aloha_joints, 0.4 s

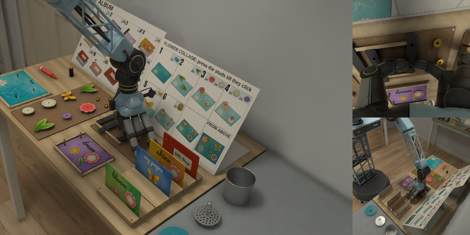R joints -3 74 -11 67 9 41 100, 865 -70 837, -3 -8 -100, -30 -95 9, 14, tips 0 -21 158, 30 117 163, 0 17 160, -30 114 166. Torso joints 701. Base. Camera 110 -757 1666, 67 45 -59, 61 -79 10
[-0.044, 1.291, -0.188, 1.175, 0.153, 0.718, 1.743, 0.09, 0.000, -0.021, 0.158, 0.030, 0.117, 0.163, 0.000, 0.017, 0.160, -0.030, 0.114, 0.166, 0.701, 0.000, 0.000, 0.000]

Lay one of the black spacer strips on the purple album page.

[-0.037, 1.273, -0.175, 1.187, 0.132, 0.721, 1.754, 0.00, 0.000, -0.019, 0.157, 0.030, 0.112, 0.167, 0.000, 0.015, 0.158, -0.030, 0.117, 0.163, 0.702, 0.000, 0.000, 0.000]
